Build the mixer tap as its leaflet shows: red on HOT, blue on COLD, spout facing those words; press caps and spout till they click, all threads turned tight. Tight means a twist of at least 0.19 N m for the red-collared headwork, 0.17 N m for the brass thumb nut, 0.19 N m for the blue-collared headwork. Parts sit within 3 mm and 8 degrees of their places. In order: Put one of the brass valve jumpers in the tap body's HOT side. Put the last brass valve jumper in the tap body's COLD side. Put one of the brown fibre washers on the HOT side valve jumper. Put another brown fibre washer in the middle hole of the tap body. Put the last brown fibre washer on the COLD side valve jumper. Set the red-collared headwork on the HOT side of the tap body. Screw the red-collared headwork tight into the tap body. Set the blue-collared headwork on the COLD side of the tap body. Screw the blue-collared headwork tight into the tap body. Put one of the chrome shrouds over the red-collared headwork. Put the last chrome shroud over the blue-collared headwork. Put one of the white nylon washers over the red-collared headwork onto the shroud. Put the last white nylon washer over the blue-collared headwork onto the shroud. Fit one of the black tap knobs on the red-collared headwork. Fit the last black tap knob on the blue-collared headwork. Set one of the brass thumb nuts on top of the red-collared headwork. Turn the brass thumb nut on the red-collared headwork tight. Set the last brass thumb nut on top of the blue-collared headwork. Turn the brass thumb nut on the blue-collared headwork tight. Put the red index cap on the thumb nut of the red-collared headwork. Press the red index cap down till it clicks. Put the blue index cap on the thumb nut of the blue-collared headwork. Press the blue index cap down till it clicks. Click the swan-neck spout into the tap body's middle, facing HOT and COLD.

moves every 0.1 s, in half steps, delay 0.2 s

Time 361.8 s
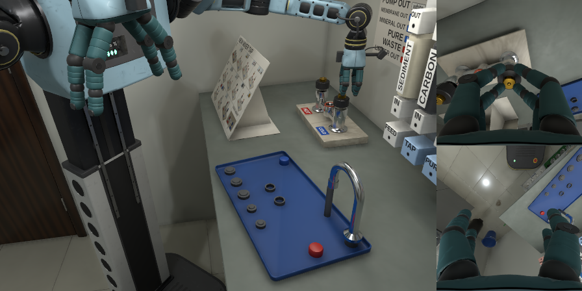C531 R469536353500600500561500580112t519434631i519566631m481566631r481434631e394477338 L597605500499600500490500400011t519514631i519487631m481486631r481514631e526535526

L486496519500356500500
L481496517500356500500
L479498515500356500500
L476498510500358500500
L475498508500358500500
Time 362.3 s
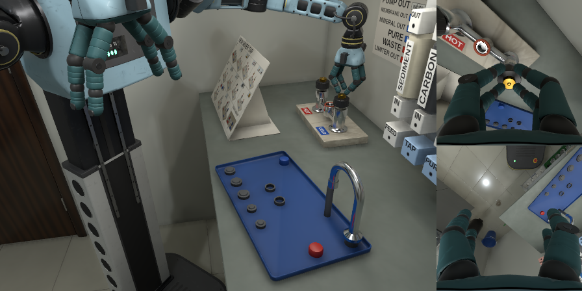C531 R469536353500600500561500580112t519434631i519566631m481566631r481434631e394478338 L595605503500600500576500435011t519514631i519487631m481486631r481514631e525533528

L475498501500358500500
L473498499500356500500
L475498493500356500500
L475498491500356500500
L479498486499356502500
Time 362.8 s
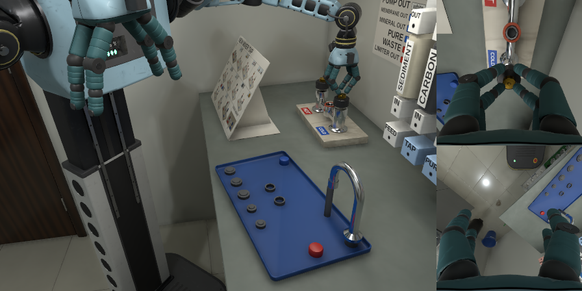C531 R469536353500600500561500580112t519434631i519566631m481566631r481434631e394478338 L591605504500600500597500526011t519514631i519487631m481486631r481514631e522528531

L481498484499356502500
L487498480500358500500
L489498478500358500500
L494498476500358500500
L498498477500356500500
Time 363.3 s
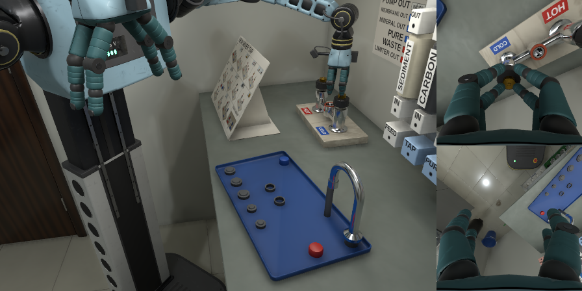C531 R469536353500600500561500580112t519434631i519566631m481566631r481434631e394477338 L588605502500600500534500594011t519514631i519487631m481486631r481514631e521525532

L502498478500356500500
L505498481500364500500
L504498485498400499500
L502498492500442500500
hold
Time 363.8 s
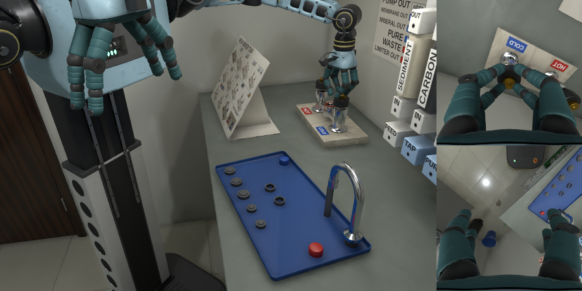C531 R469536353500600500561500580112t519434631i519566631m481566631r481434631e394477338 L588605497500600500443500582011t519514631i519487631m481486631r481514631e522528531

hold
hold
hold
L496504499
L496510501500506500500
L493512504498542499500
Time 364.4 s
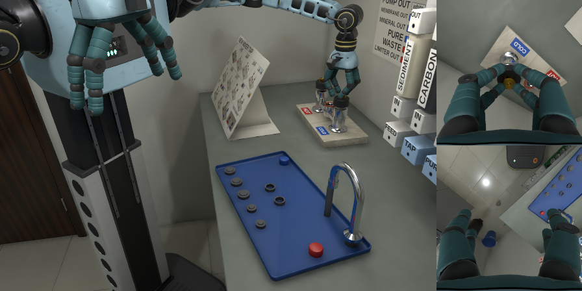C531 R469536353500600500561500580112t519434631i519566631m481566631r481434631e394477338 L589605497500600500430500571011t519514631i519487631m481486631r481514631e523529530

L490508512499584498500
L489506518498618499500
L492506523500636500500
L496506524500642500500
L500506523500644500500r500500501
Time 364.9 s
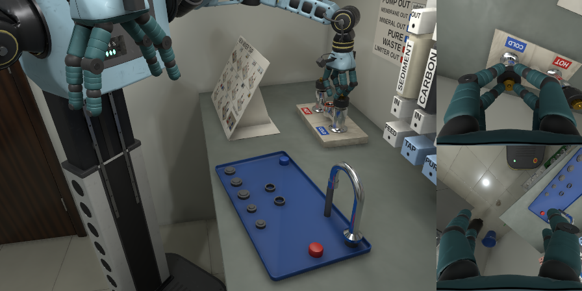C531 R469536353500600500561500580112t519434631i519566631m481566631r481434631e394477338 L587606498501600500465501594011t519514631i519487631m481486631r481514631e522528531

L504506522500644500500
L509506521499644502500
L512506518499646502500
L515506514499646502500m500501500
L518506511500646500500
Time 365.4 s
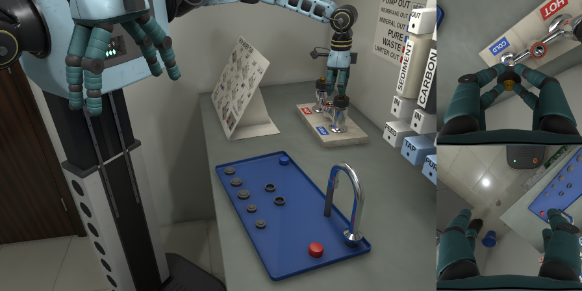C531 R469536353500600500561500580112t519434631i519566631m481566631r481434631e394477338 L588606503500600499556501583011t519514631i519487631m481486631r481514631e521526532

L519506507502644501500
L520506501502644501500
L521506498502644501500
L521506493500646500500r500501501
L517506490500646500500
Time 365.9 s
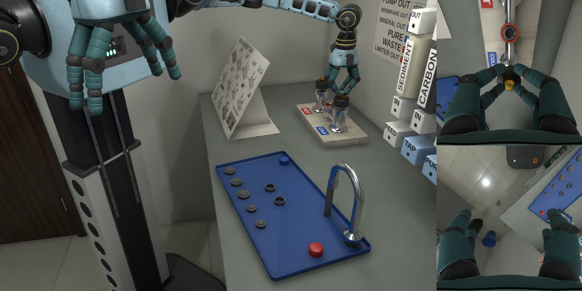C531 R469536353500600500561500580112t519434631i519566631m481566631r481434631e394477338 L592606505499600500600501500011t519514631i519487631m481486631r481514631e523530530

L514506485500644500500m500501500
L513506483501644498500
L510506480501644498500m500501501
L506506479501646498500
L501506475501644498500
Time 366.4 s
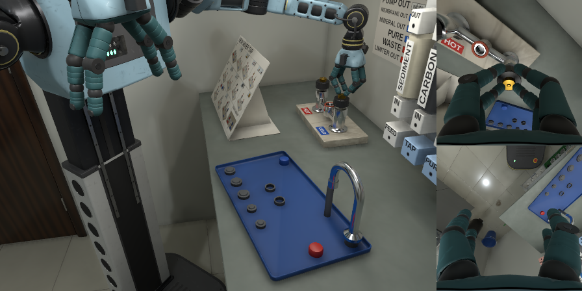C531 R469536353500600500561500580112t519434631i519566631m481566631r481434631e394477338 L596606502499600500557500418011t519514631i519487631m481486631r481513631e525535527

L498506477501644498500r500502501
L492506477500644500500
L489506478500646500500
L485506479500646500500m500501500
L482506483500644500500r500501501
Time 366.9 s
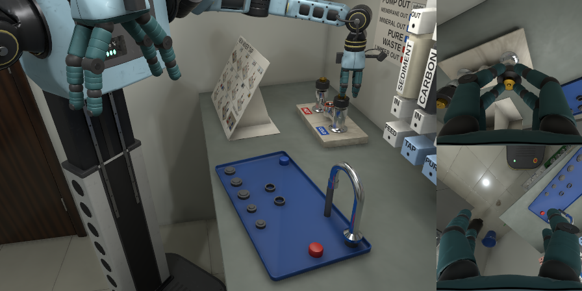C531 R469536353500600500561500580112t519434631i519566631m481566631r481434631e394477338 L596606498500600501465501406011t519514631i519487631m481486631r481514631e526537525

L479506486498644499500
L478506490498644499500
L474506495498644499500
L476506497498638501500
L482500499499602502500
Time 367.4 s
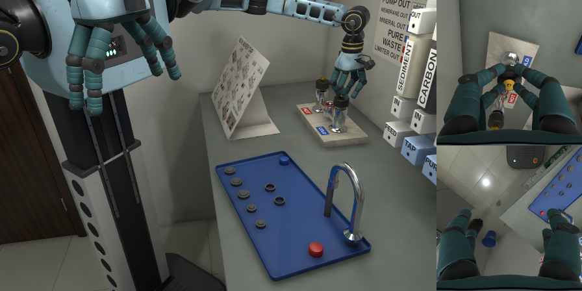C531 R469536353500600500561500580112t519434631i519566631m481566631r481434631e394477338 L593606495501600501403501475011t519514631i519487631m481486631r481514632e525535527

L487494501499560502500
L492492500m500501500
L496494501
Lr500500499
Lm500499500
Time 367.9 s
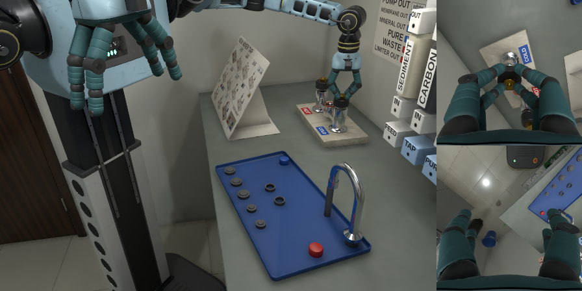C531 R469536353500600500561500580112t519434631i519566631m481566631r481434631e394478338 L591605495501600500404500529011t519514631i519487631m481487631r481515632e524532529

Lr500499499
hold
L498498499500492500500
L505498497500456500500
L511496497500412500500
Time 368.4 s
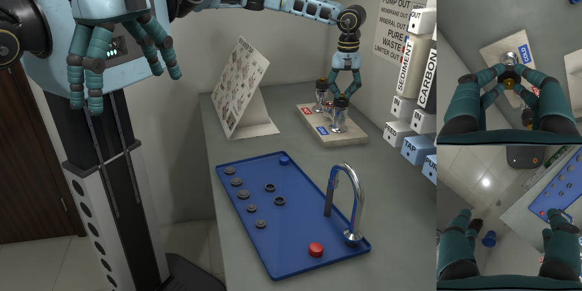C531 R469536353500600500561500580112t519434631i519566631m481566631r481434631e394477338 L591605495500600500404500529011t519514631i519487631m481486631r481514631e524532529

L516496500500376500500
L520498503501358498500
L518498509501352498500
L518498511501350498500
L514498516500350500500
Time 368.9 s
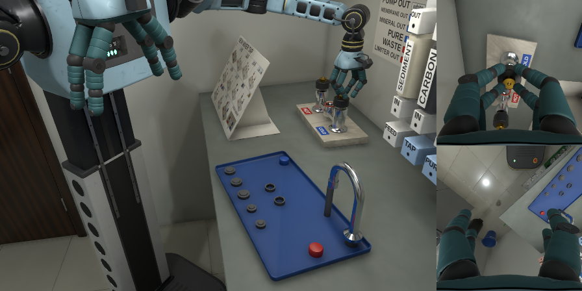C531 R469536353500600500561500580112t519434631i519566631m481566631r481434631e394477338 L594605495500600500406500465011t519514631i519487631m481486631r481514631e525534527

L509498519500350500500
L506498522500350500500
L502498523502350499500
L497498524502350499500
L492498523502350499500
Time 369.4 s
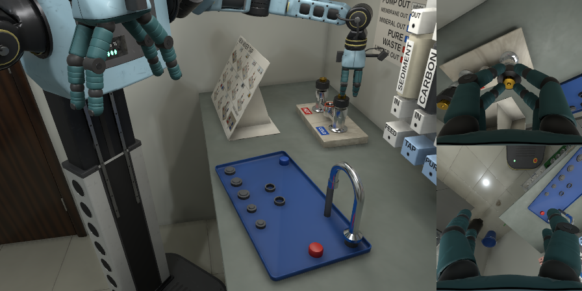C531 R469536353500600500561500580112t519434631i519566631m481566631r481434631e394477338 L597605499499600500480500402011t519514631i519487631m481486631r481514631e526536525

L486498521500350500500
L483498518500350500500
L479498515500350500500
L476498512500350500500
L475498508500350500500
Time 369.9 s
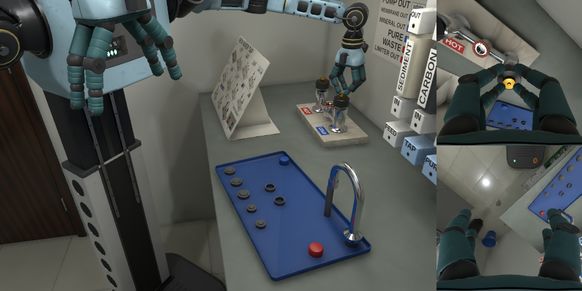C531 R469536353500600500561500580112t519434631i519566631m481566631r481434631e394478338 L595605503499600500572501431011t519514631i519487631m481486631r481514631e525534527

L474498503500350500500
L473498499500348500500
L472498494500348500500
L476498489500348500500
L479498486500350500500
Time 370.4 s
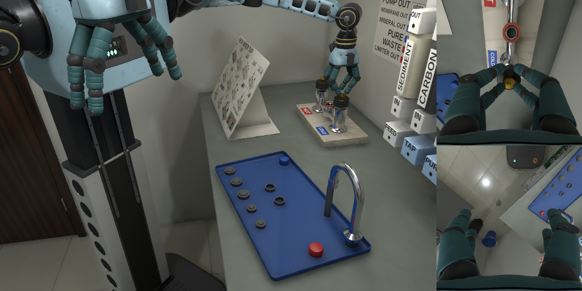C531 R469536353500600500561500580112t519434631i519566631m481566631r481434631e394478338 L591605504500600500597500525011t519514631i519487631m481486631r481514631e522529531

L482498483499350502500
L485498479499350502500
L490498476500350500500
L494498478500358500500
L497498482500394500500
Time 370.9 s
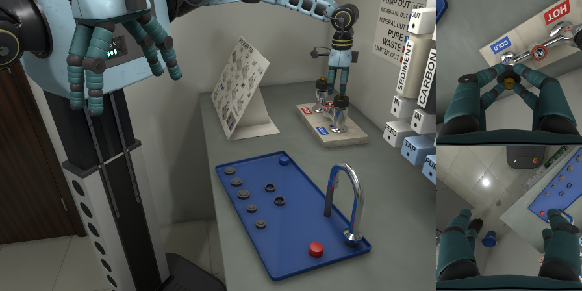C531 R469536353500600500561500580112t519434631i519566631m481566631r481434631e394477338 L588605501500600500530500596011t519514631i519487631m481486631r481514631e521526532

hold
hold
hold
hold
hold
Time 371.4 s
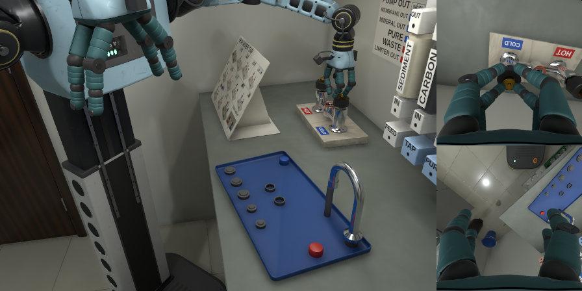C531 R469536353500600500561500580112t519434631i519566631m481566631r481434631e394477338 L588605499500600500474500597011t519514631i519487631m481486631r481514631e522527531

L496504499
L496508501501506498500
L496510507501542498500
L496508513501584498500
L499506518500618500500
L502506521499634502500
